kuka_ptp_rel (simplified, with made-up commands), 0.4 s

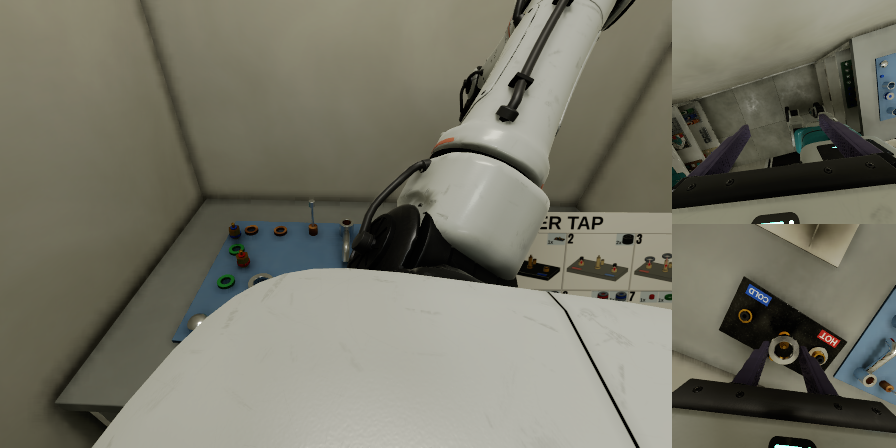R joints 32 137 -108 74 -22 59 152, -85 -734 1009, 0 0 -100, 90 43 0, 55. L joints 165 31 -119 82 -31 115 -133, 316 198 1378, 0 0 -100, 0 -100 0, 128. Torso joints 405. Base. Head -79 37. Camera 86 -86 1389, 15 -79 -60, -98 -18 0

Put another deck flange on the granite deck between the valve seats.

R: PTP_REL {A1 -0.87, A2 -1.04, A3 -0.99, A4 0.43, A5 1.78, A6 -1.56, A7 -0.87}
R: GRIP(44.9)
L: PTP_REL {A1 -0.07, A2 -0.13, A3 0.01, A4 -0.13, A5 0.01, A6 0.01, A7 -0.02}
